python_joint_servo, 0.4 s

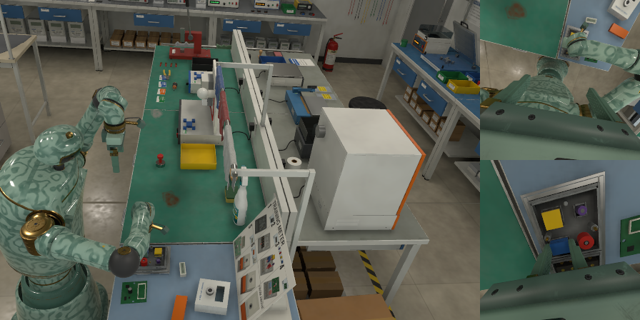R joints 110 31 -104 121 116 -93 119, 422 -95 836, 0 1 -100, -2 -100 -1, 33. L joints 163 -1 -91 67 -87 139 -156, 345 -48 1254, 0 0 -100, 0 -100 0, 110. Torso joints 206. Base. Camera 554 -1221 2107, 15 80 -58, 99 -12 9
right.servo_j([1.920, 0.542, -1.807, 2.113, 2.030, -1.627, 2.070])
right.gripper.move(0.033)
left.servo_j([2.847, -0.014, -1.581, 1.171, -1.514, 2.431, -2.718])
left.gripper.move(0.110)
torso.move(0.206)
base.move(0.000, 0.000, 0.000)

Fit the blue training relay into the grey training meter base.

right.servo_j([1.916, 0.544, -1.810, 2.114, 2.024, -1.624, 2.069])
right.gripper.move(0.048)
left.servo_j([2.846, -0.014, -1.581, 1.171, -1.514, 2.431, -2.718])
